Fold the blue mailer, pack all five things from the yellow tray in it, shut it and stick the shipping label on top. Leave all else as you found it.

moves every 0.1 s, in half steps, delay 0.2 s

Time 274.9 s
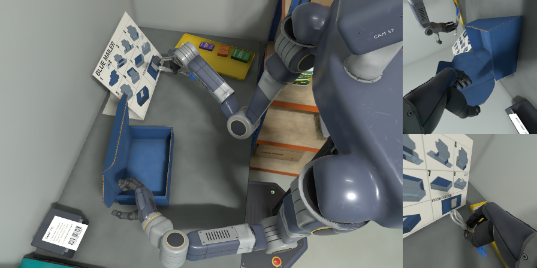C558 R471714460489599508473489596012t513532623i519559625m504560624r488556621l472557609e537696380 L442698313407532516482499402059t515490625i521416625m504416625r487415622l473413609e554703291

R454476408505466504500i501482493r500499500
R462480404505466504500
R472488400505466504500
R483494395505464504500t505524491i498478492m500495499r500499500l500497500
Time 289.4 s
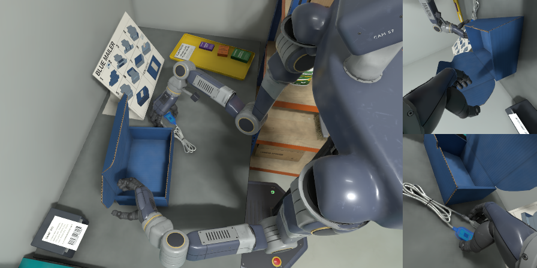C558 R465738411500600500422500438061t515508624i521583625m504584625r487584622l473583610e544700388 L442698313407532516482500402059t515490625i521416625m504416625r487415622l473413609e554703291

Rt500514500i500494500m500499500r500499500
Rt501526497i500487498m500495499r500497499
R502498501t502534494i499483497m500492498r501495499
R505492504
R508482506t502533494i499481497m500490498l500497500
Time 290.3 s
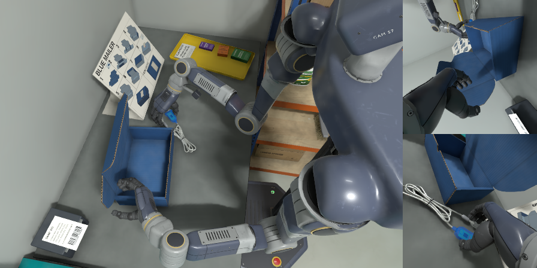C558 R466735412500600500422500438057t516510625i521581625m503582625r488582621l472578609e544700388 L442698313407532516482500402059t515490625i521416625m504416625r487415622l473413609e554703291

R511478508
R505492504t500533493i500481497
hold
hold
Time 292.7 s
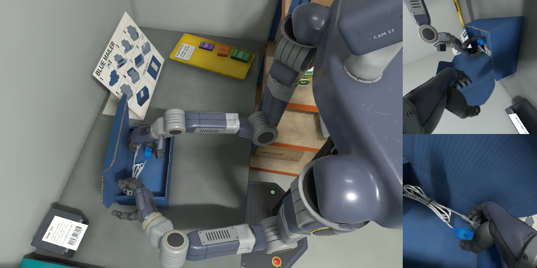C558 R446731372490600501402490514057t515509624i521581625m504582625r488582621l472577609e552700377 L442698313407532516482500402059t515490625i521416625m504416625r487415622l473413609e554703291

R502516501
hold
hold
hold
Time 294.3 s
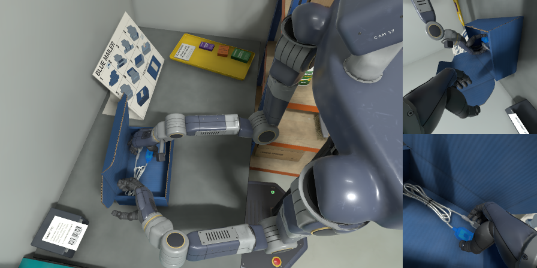C558 R446736372490600501402490514060t515507624i521582625m504582625r487582622l472577609e554700379 L442698313407532516482500402059t515490625i521416625m504416625r487415622l473413609e554703291

R519414502t500493500i500508500m500508500r500508500l500510500
R524400508500502500500t500495500m500506500l500509499
R523408522500506500500r500504500e487494480
R517440555500516500500t500501500l500504499
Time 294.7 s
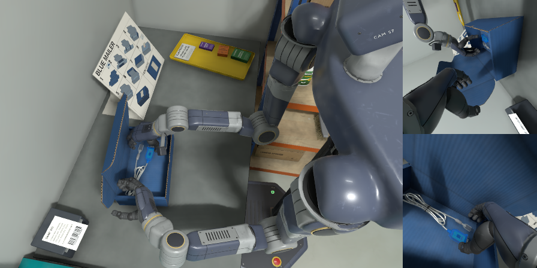C558 R448724372490599501402490515072t515502624i521589625m504589625r487589622l472588610e553700378 L442698313407532516482500402059t515490625i521416625m504416625r487415622l473413609e554703291

R511474588498524499500
R508490606498530499500
R508496606498530499500
R510498604498530499500
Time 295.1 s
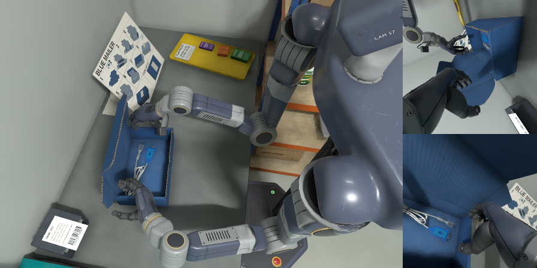C558 R451713383490599502404490525074t515502624i521591625m504591625r487591622l473590609e552700377 L442698313407532516482500402059t515490625i521416625m504416625r487415622l473413609e554703291

R510498604498530499500
R511498606498530499500
R511498603498530499500e468490496
R512500604500530500500e464488495
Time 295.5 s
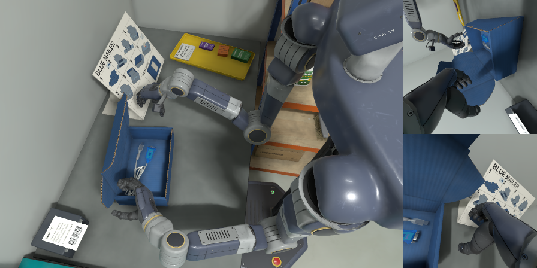C558 R453712410492600502413492549074t515502624i521591625m504591625r487591622l472591608e548699378 L442698313407532516482500402059t515490625i521416625m504416625r487415622l473413609e554703291

R515500604500530500500
R526500602498530499500
R537500597498530499500
R544500595500530500500
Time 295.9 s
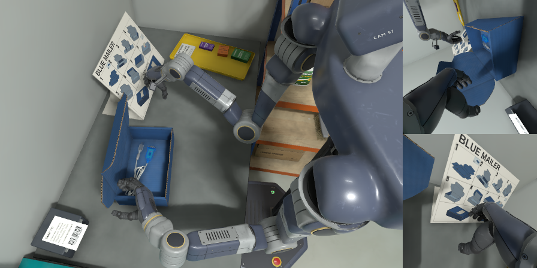C558 R456713433493600503427493568074t515502624i521591625m504591625r487591622l472591608e541697378 L442698313407532516482500402059t515490625i521416625m504416625r487415622l473413609e554703291

R548502593500528500500
R552502591500528500500
R556504589501530498500
R562506584500530497500
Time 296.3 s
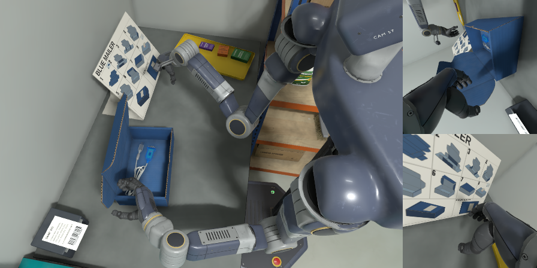C558 R464713451494600503441494581074t515502624i521591625m504591625r487591622l472591608e536696381 L442698313407532516482500402059t515490625i521416625m504416625r487415622l473413609e554703291

R569506579498530499500e480492517
R573506577500530500500e480492517
R572506574500528500500
R576508572498528499500
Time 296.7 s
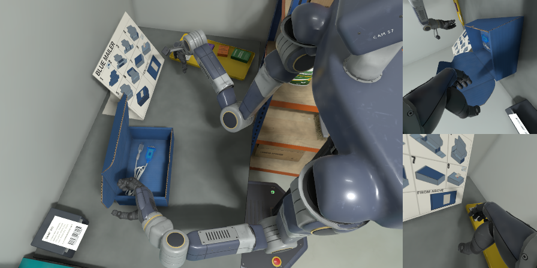C558 R479715472496600503464496593074t515502624i521591625m504591625r487591622l472591608e531694386 L442698313407532516482499402059t515490625i521416625m504416625r487415622l473413609e554703291

R580508567498530499500
R583508562498530499500
R588510556498530499500
R591510552500530500500
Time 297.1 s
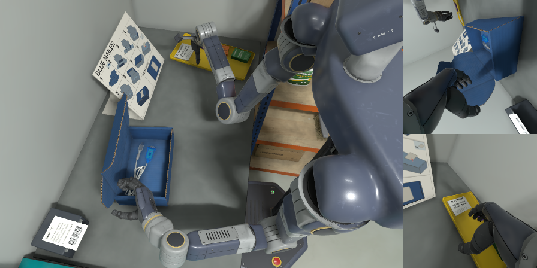C558 R496717488497600502485498599074t515502624i521591625m504591625r487591622l472591608e527693391 L442698313407532516482499402059t515490625i521416625m504416625r487415622l473413609e554703291

R592510551501528498500
R594512545500528497500
R596514539498530499500
R598514533498530499500e496494529
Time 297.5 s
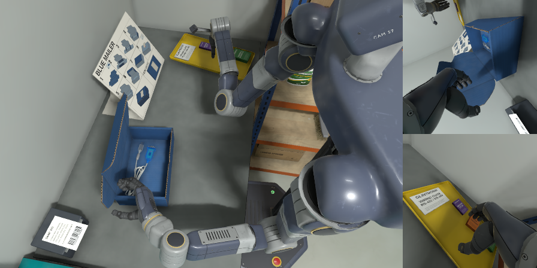C558 R516719499499600501507499600074t515502624i521591625m504591625r487591622l472591608e526692398 L442698313407532516482499402059t515490625i521416625m504416625r487415622l473413609e554703291

R601514528498528499500e497494530
R601514528500528500500e501494533
R594514525501528498500
R556508515500518497500
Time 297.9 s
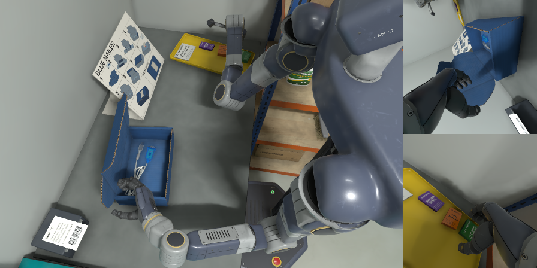C558 R535722506499600500527500596074t515502624i521591625m504591625r487591622l472591608e525691405 L442698313407532516482499402059t515490625i521416625m504416625r487415622l473413609e554703291

R519500504
hold
R501498496
R502504497t500503500i500499500r500498500l500499500
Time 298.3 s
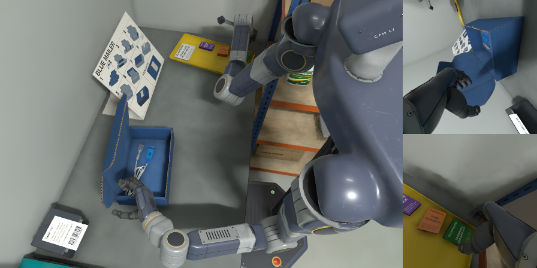C558 R548724510500600500539500592074t515502624i521591625m504591625r487591622l472591608e526690411 L442698314407532516482499402059t515490625i521416625m504416625r487415622l473413609e554703291

R503524492502502501500t500508501i500497500m500498500
R504544488502504501500t500502500m500497500r500498500
R503540490i500499500
R500526490t500498500
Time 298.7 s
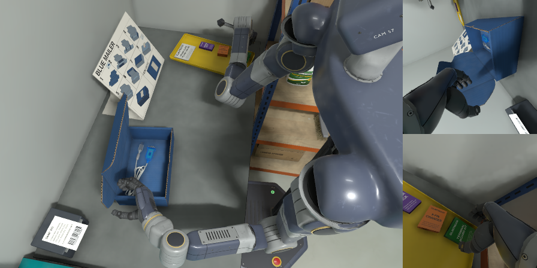C558 R548728509500600500540500592068t515507624i521589625m504590625r487590622l473587610e527691409 L442698314407532516482499402059t515490625i521416625m504416625r487415622l473413609e554703291

R495514484
R493506480
R495510484
R499518492
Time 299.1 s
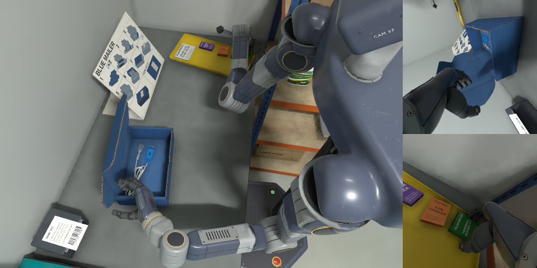C558 R547734506500600501541500591068t515505624i521588625m504588625r487589622l473587610e530693405 L442698314407532516482499402059t515490625i521416625m504416625r487415622l473413609e554703291

R501512496
R501504498
hold
hold
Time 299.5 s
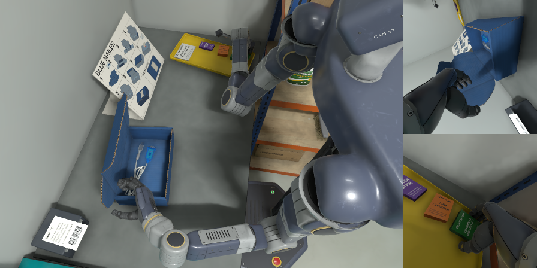C558 R547736504500600500541500591068t515505624i521588625m504588625r487589622l473587610e532695402 L442698313407532516482499402059t515490625i521416625m504416625r487415622l473413609e554703291

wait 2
R501498498
hold
R502498497
hold
R501498498
hold
Rt500505500i500495500m500495500r500495500l499499499
Rl499499499
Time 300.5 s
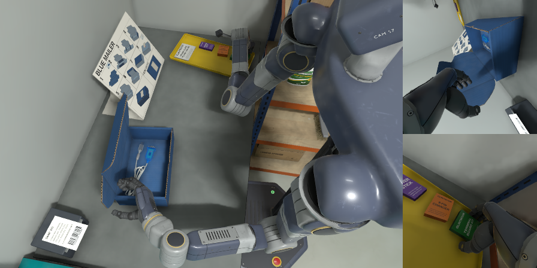C558 R547736504500600500541500591068t515505624i521588625m504588625r487589622l473587610e532695402 L442698313407532516482499402059t515490625i521416625m504416625r487415622l473413609e554703291

Rt500505500i500495500m500495500r500495500l499500499
Rt500505500i500495500m500495500r500495500l499502498
Rt500505500i500495500m500495500r500495500
Rt500503500i500499500m501500500r500495500l500498498
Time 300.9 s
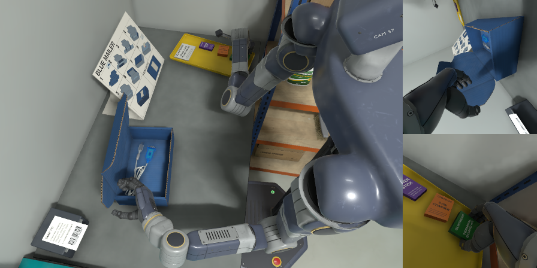C558 R547736504500600500541500591059t515510624i521584625m504584625r487584622l473583611e532695402 L442698313407532516482499402059t515490625i521416625m504416625r487415622l473413609e554703291

Rt500509500i500497500m500499500r500499500l500496500
Rt501516499i500494500m500498500r500499500l500496500
R501492498t501517498i500493499m500497499r500498500
R501482498t500517498i500491499m500495499l500498500
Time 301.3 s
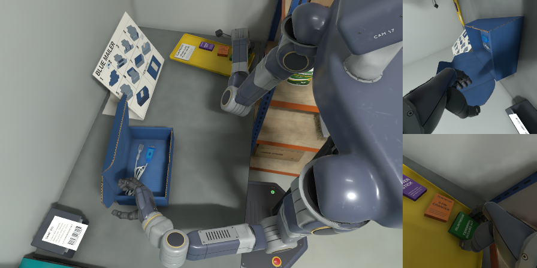C558 R547736504500600500541500591057t515510624i521582625m504582625r487581622l473582609e532695402 L442698313407532516482499402059t515490625i521416625m504416625r487415622l473413609e554703291

R495458496500498500500i500490499m500494499
R483430492500496500500
R456428485500488500500
R425452477500478500500e480490483
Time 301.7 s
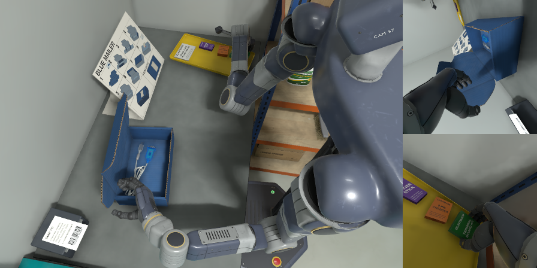C558 R546730504500600500540500592055t516512625i521582625m504582625r487581622l473579609e531694403 L442698314407532516482499402059t515490625i521416625m504416625r487415622l473413609e554703291

R409474472498472499500
R403482470498470499500
R404484468497472500500
R405484464497472500500
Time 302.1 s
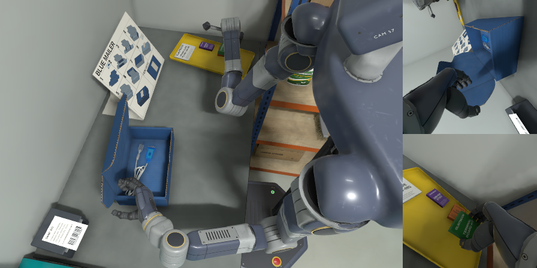C558 R528721499501600500524500597055t516512625i521582625m504582625r487581622l473579609e527692400 L442698313407532516483499402059t515490625i521416625m504416625r487415622l473413609e554703291

R408486456500470500500
R411486449500470500500
R413486443499472502500
R414488441497472500500e493494472
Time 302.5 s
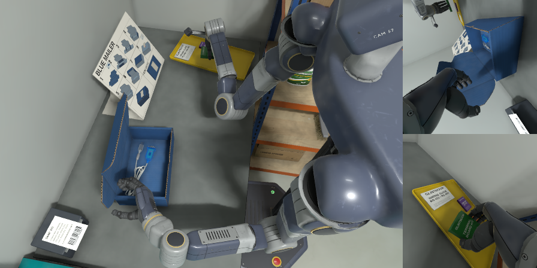C558 R507718490501600500502500600055t516512625i521582625m504582625r487581622l473579609e526692394 L442698314407532516482499402059t515490625i521416625m504416625r487415622l473413609e554703291

R418488439498472499500
R421488436498472499500
R425490429497472500500
R430494423499472502500t498516498r501497499
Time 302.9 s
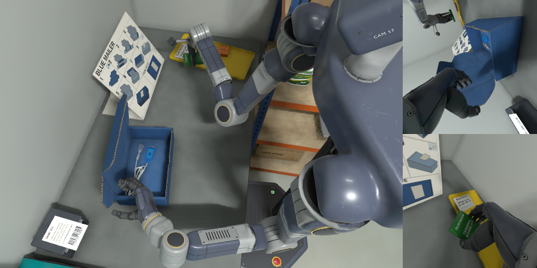C558 R488715477502600499480501598055t516512625i521582625m504582625r487581622l473579609e526692388 L442698313407532516483499402059t515490625i521416625m504416625r487415622l473413609e554703291

R435494419499470502500
R437494418497470500500
R438496416498472499500
R442496414498472499500e505498474
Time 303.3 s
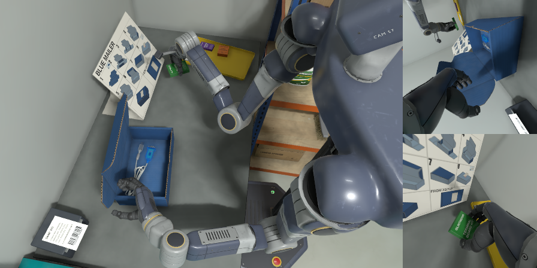C558 R473714460502600499459502591055t515512624i521582625m504582625r488581621l473579609e529692383 L442698313407532516482499402059t515490625i521416625m504416625r487415622l473413609e554703291

R453496410497472500500e510500473
R462498404497472500500e518504476
R468498402500472500500e523506480
R470498400500470500500t501517498r500498500e522504481
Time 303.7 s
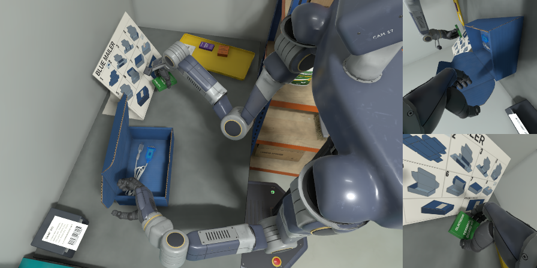C558 R462713443503600498443504582055t514512624i521582625m504582625r488582621l473579609e530692378 L442699313407532516483500402059t515490625i521416625m504416625r487415622l473413609e554703291

R472498400497470500500
R478498399497472500500
R485500396498472499500
R492500397498472499500
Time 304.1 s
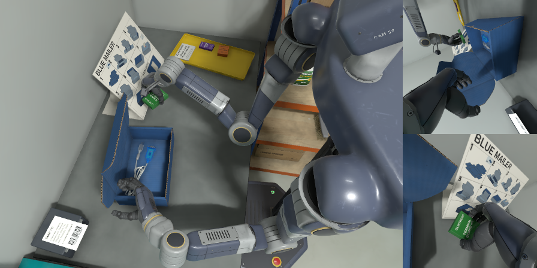C558 R454713419504600498424504565055t515512624i521582625m504582625r488582622l473579609e536694373 L442698313407532516482500402059t515490625i521416625m504416625r487415622l473413609e554703291

R498498396498472499500
R500498396498472499500
R500498396497472500500e516500482
R502500397497472500500e514498481
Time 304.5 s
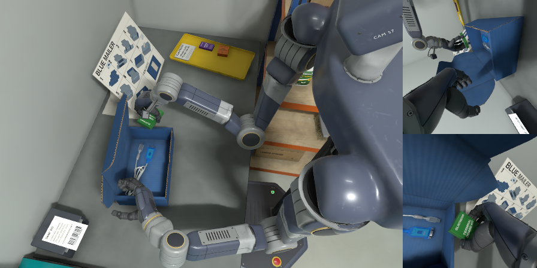C558 R452713395505600499412505548055t515512624i521582625m504582625r488582622l473579609e541695371 L442698313407532516482500402059t515490625i521416625m504416625r487415622l473413609e554703291

R505498396498472499500
R510498396498472499500
R515498396498472499500
R516500398498472499500
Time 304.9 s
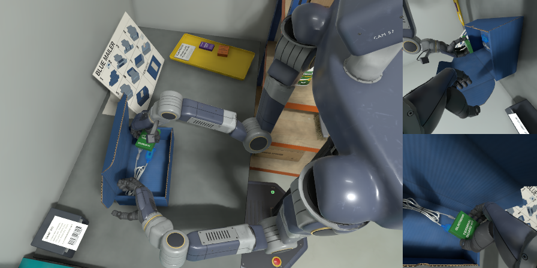C558 R452713372506600499404506528055t515512624i521582625m504582625r488582622l473579609e544695368 L442698313407532516482500402059t515490625i521416625m504416625r487415622l473413609e554703291

R513508402497474500500
R512526410497476500500
R511552436498482499500
R506580472
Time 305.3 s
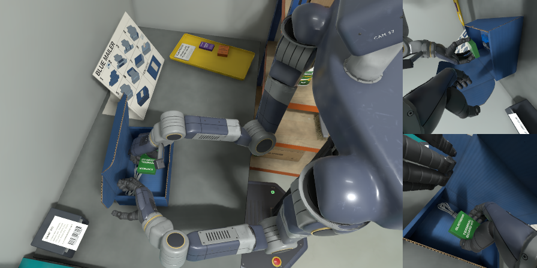C558 R455715350506600500400506508055t515512624i521582625m504582625r488582622l473579609e547695365 L442698313407532516482500402059t515490625i521416625m504416625r487415622l473413609e554703291

R504578495e521512516
R503554502
R500534503
R500530503
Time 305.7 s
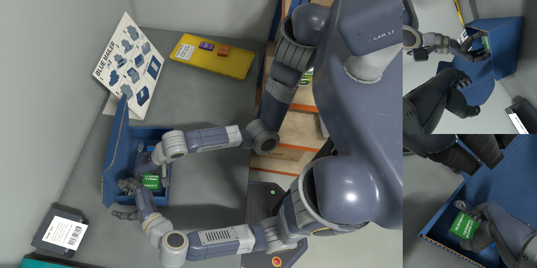C558 R456729344507600500400507502055t515512624i521582625m504582625r488582622l473579609e550697367 L442699313407532516482500402059t515490625i521416625m504416625r487415622l473413609e554703291

R503522502
R503510502
R502502501499500502500t502517498i499491499
hold
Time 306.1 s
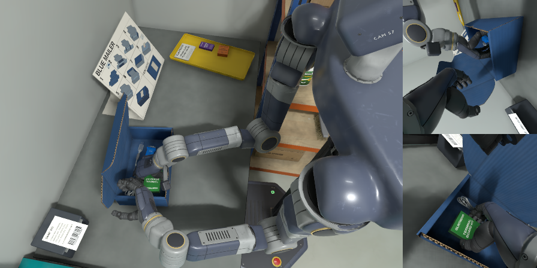C558 R456736344507600500400507502055t515512624i521582625m504582625r488582622l473579609e552697369 L442698313407532516482500402059t515490625i521416625m504416625r487415622l473413609e554703291

hold
hold
hold
R502500504
hold
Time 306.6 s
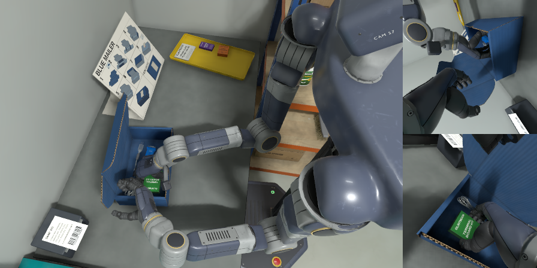C558 R456736344507600499400507502055t516512624i521582625m504582625r488581622l473579609e552698369 L442698313407532516482500402059t515490625i521416625m504416625r487415622l473413609e554703291

hold
Rt499517498r500498500
hold
Rt499513499i500493500m500496500
R502498501t500504500i500498500m500499500r500499500
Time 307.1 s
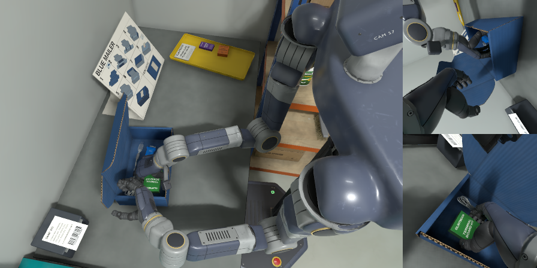C558 R456736344506600499400506502055t516512624i521582625m504582625r488581622l473579609e552698370 L442698313407532516482500402059t515490625i521416625m504416625r487415622l473413609e554703291

Rt501499500i500501500m500501500r500501500l500501500
R502496501t501498500i500502500m500502500r500502500l500503500
R500488503t500497500i500503500m500503500r500504500l500504500
R501452506t500496500i500504500m500504500r500505500l500505500
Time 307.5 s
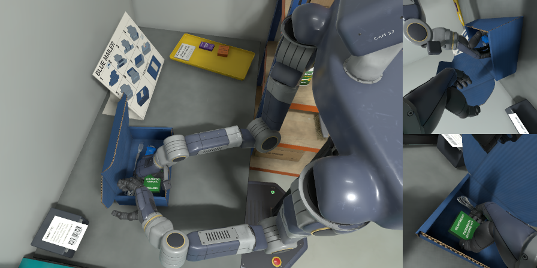C558 R456736344507600499400507502058t516510625i521583625m504583625r487582622l473579609e552698370 L442698313407532516482500402059t515490625i521416625m504416625r487415622l473413609e554703291

R502416511t500489500i500511500m500511500r500512500l500514497
R502402521t499491500l500513497
R499408534
R492440561500504500500
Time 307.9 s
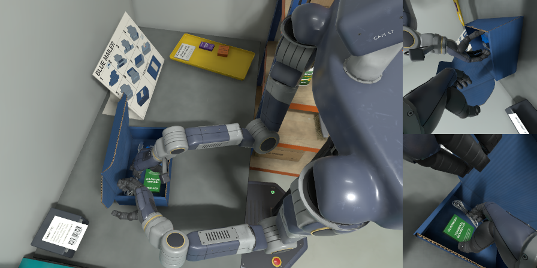C558 R456724346506600499400506502075t516502625i521592626m504591626r487592622l472591608e550697368 L442698313407532516482500402059t515490625i521416625m504416625r487415622l473413609e554703291

R486474589500506500500e482496501
R485492604500506500500e483498510
R487496605500506500500
R491498606500506500500
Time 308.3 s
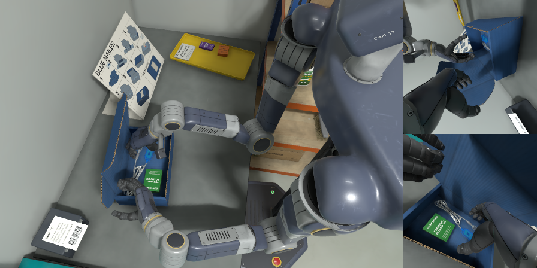C558 R454713361506600499400506505081t515498625i521595625m504595625r487595622l472596606e546695367 L442699313407532517482500402059t515490625i521416625m504416625r487415622l473413609e554703291

R497498605502506501500
R502500604502506501500
R505500604502506501500
R505500604500506500500
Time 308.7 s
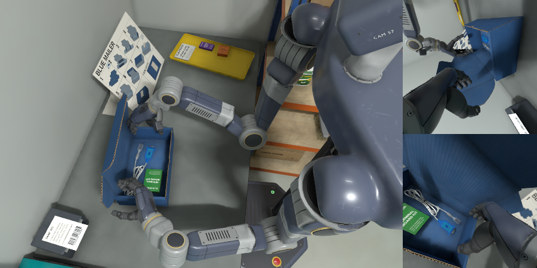C558 R452712384506600499401506509081t515498625i521595625m504595625r487595622l472596606e542695371 L442698313407532516482500402059t515490625i521416625m504416625r487415622l473413609e554703291

R505502604500506500500e470492513
R504502605500506500500
R502502604502506501500
R505502604500506503500
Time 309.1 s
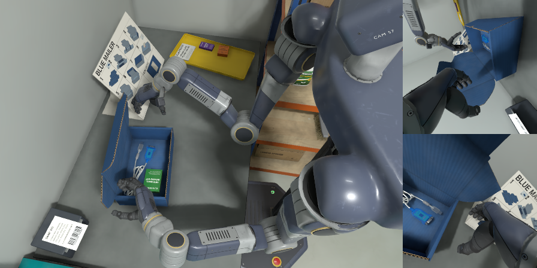C558 R452713404506600499401506513081t515498625i521595625m504595625r487595622l472596606e537695375 L442698313407532516482500402059t515490625i521416625m504416625r487415622l473413609e554703291

R508504603500506503500
R511506603502506501500
R516508602500506500500
R518508600500506500500e463482537
